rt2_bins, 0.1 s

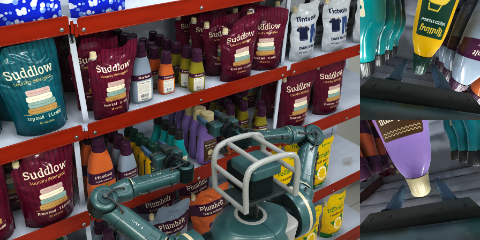R 485 -177 1251, 100 -4 1, 4 100 0, 73. L 484 80 1201, 100 1 0, -1 100 0, 62. Base. Camera -830 854 2121, 73 -50 -47, -56 -83 0

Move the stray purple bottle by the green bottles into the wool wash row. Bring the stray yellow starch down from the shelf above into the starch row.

0 125 128 128 128 128 128 85 125 128 128 128 128 128 112 128 128 128
